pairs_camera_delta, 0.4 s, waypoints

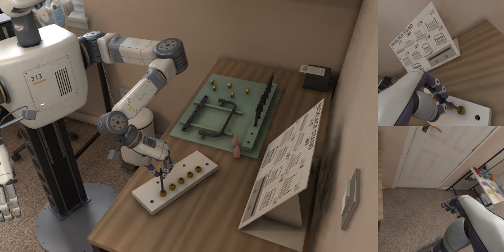R -433 174 838, 0 78 62, 39 57 -72, 96, tips 15 -12 123, 21 106 124, 4 106 125, -13 107 122, -28 104 102. L -88 146 1047, 12 76 63, -99 6 12, 7, tips 14 -34 125, 24 -55 125, 6 -58 126, -9 -41 61, -21 -40 55. Base. Camera 897, -1 -78 -62

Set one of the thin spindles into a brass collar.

R: position x=+0 y=+0 z=+0 | L: position x=+0 y=+8 z=+8 grip=-7 thumb thumb_x=+0 thumb_y=-5 thumb_z=-1 index index_x=+0 index_y=+1 index_z=+0 middle middle_x=+1 middle_y=+2 middle_z=-1 ring ring_x=+0 ring_y=+0 ring_z=+0 little little_x=+0 little_y=+0 little_z=+0 | base forward=+0 left=+0 turn_left=+0.0
